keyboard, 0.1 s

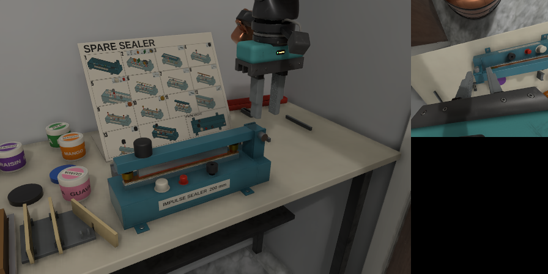R 110 216 547, 0 100 0, -88 0 -48, 31. Camera 379, 0 45 89, 100 0 0

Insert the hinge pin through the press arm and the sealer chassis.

> r4 s2
